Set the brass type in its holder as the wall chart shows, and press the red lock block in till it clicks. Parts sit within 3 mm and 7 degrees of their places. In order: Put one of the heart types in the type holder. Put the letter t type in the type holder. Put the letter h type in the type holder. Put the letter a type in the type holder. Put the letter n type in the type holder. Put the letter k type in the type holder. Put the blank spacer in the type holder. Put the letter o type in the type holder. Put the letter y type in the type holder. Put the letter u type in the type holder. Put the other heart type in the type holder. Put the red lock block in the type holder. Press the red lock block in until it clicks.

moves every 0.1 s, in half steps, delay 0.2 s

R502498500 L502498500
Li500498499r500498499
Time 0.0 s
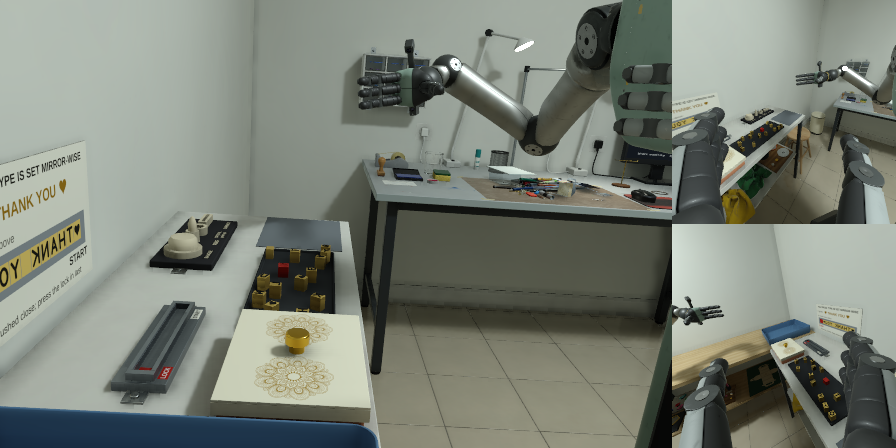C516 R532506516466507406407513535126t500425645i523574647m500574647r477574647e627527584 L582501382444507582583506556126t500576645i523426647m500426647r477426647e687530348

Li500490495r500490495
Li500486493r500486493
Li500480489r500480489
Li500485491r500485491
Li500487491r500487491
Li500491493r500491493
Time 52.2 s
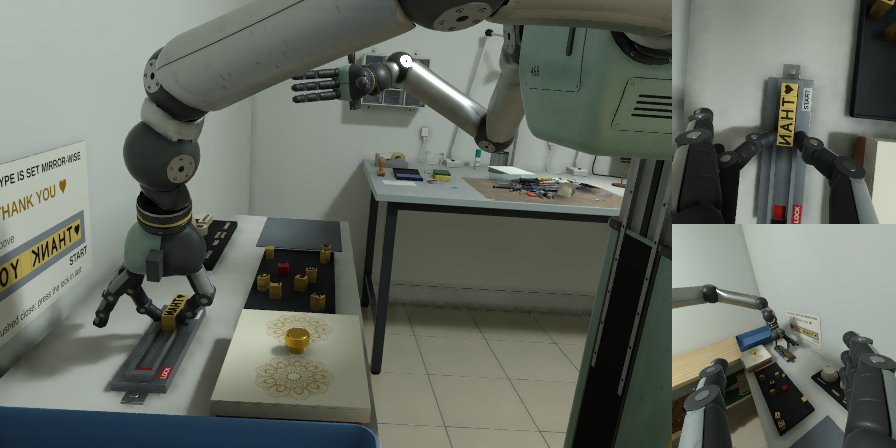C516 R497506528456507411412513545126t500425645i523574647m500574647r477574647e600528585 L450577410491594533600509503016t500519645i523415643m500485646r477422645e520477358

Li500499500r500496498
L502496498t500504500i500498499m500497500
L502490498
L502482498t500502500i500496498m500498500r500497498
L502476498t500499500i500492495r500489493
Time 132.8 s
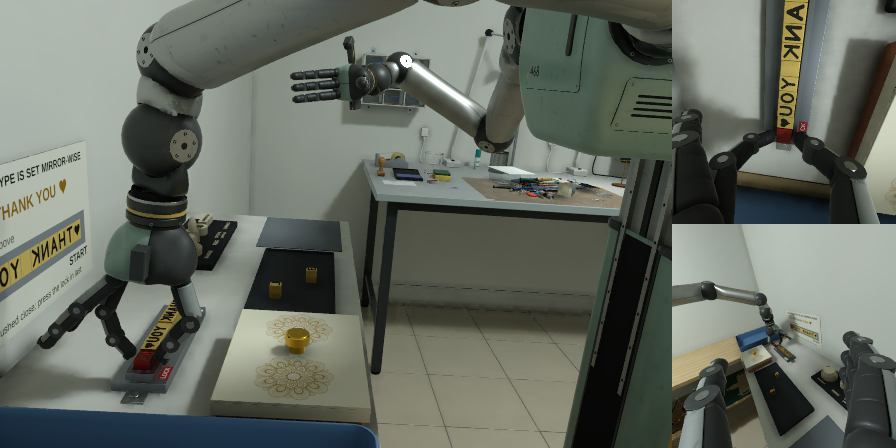C516 R497506528456507411412513545126t500425645i523574647m500574647r477574647e600528585 L451575384490599499599510503020t500520645i523405635m500482646r477402633e520472357

L504466498
L509452491500502502500t500504500i500497498m500497500r500496496
L516442480499508506500t500507500m500493500r500496496
L528440461497514510500t500510500m500490500r500496496e539462446
L542438443495520515500t500511500m500489500e559458428
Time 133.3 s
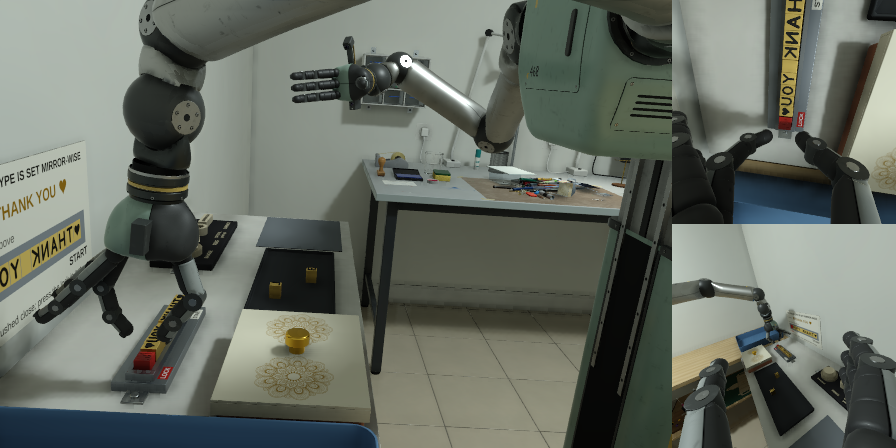C516 R497506528456507411412513545126t500425645i523574647m500574647r477574647e600528585 L452565382487599499599513500029t500524645i523397629m500477646r477402633e523467352

L551438432494524517500t500512500m500489500
L553438428494528517500t500509500m500492500
L549440433492526517500r500496496
L544450441491522515500
L534462456493516511500
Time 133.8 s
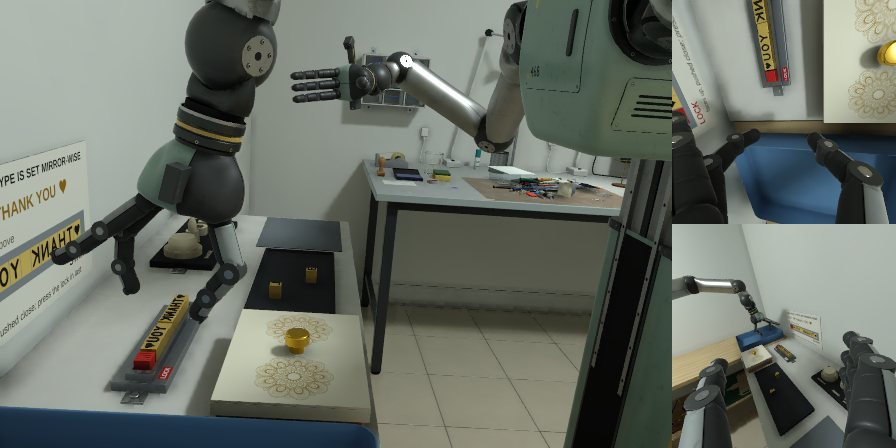C516 R498506528456507411412513545126t500425645i523574647m500574647r477574647e600528585 L465548365471596498593527477056t500538645i523398629m500464646r477402633e545459330

L518478476496508504500m500499500
L507490489498504502500r500496496
hold
hold
hold
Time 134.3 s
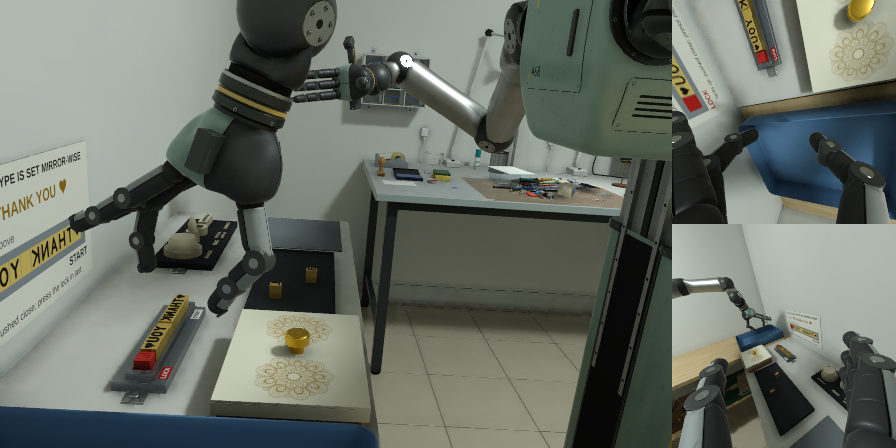C516 R497506528456507411412513545126t500425645i523574647m500574647r477574647e600528585 L469543359466594497589531468058t500539645i523398630m500463646r477402634e555459324

Lr500496496
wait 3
Lr500496497
hold
hold
Lr500496496
hold
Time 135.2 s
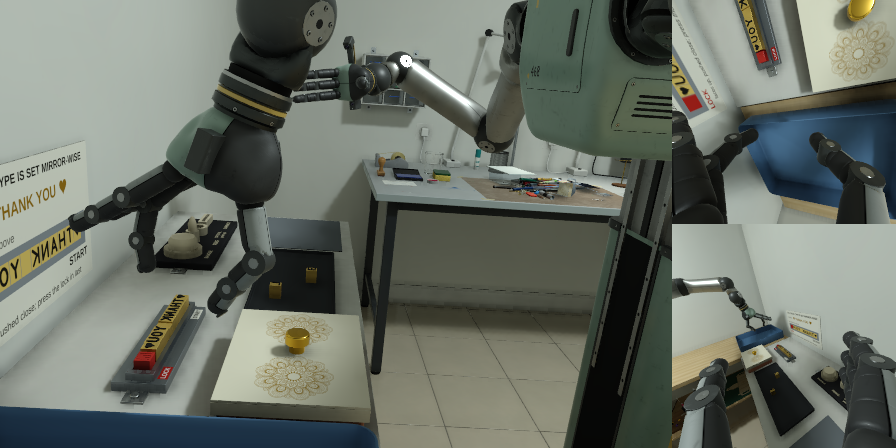C516 R497506528456507411412513545126t500425645i523574647m500574647r477574647e600528585 L469542359466594497589531468058t500539645i523398630m500463646r477401632e555459324

Lr500496497
Lr500497498
Lr500497497
hold
Lr500498498
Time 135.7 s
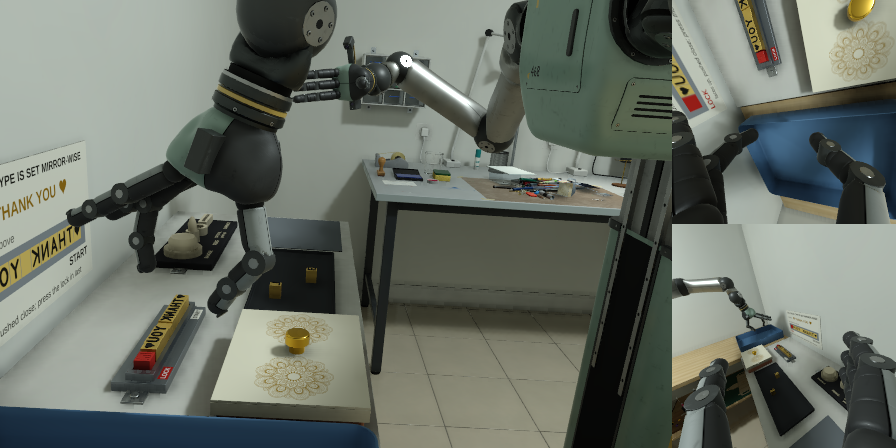C516 R497506528456507411412513545126t500425645i523574647m500574647r477574647e600528585 L469542359466594497589531468058t500539645i523398630m500463646r477398630e555459324

done
